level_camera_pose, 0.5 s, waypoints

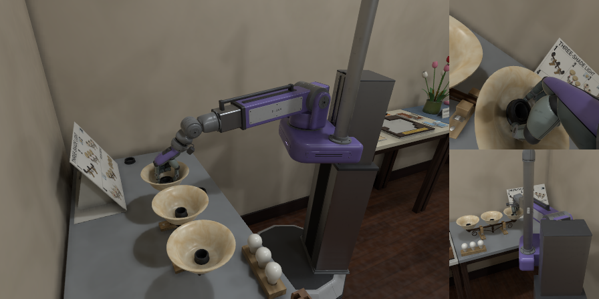R -221 581 905, 1 100 -1, -97 1 -23, 24, tips 15 16 122, 15 77 123, 7 32 77, -8 29 69, -17 30 59. Base. Camera 726, 1 44 90, 100 -1 0
R445645476501600499403501477024t500500500i500500500m500500500r500500500l500500500 B500500500

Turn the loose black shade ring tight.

R445645476500600500435500576009t502517496i502479497m500499495r500499495l500501499
